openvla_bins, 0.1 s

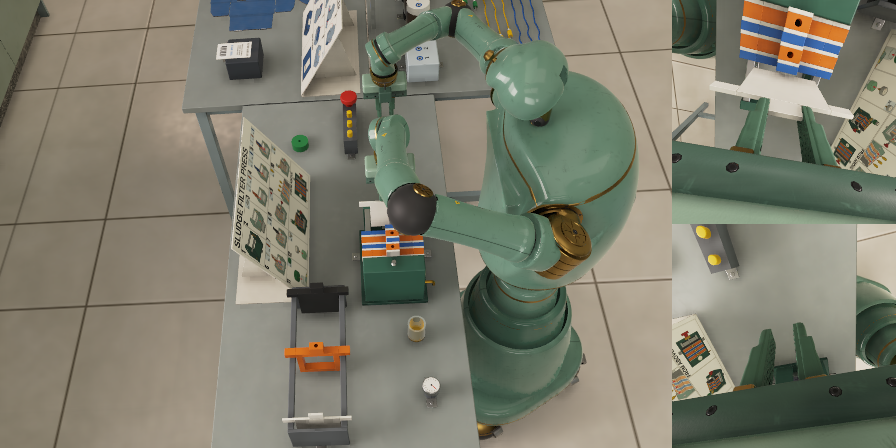R 132 -301 1852, 8 57 82, 100 -6 -5, 20. L 129 -70 1642, 8 58 81, -100 5 5, 31. Base. Camera 1584, -7 -58 -81

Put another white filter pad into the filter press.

128 128 128 128 128 128 47 130 139 145 128 128 128 0 128 128 128
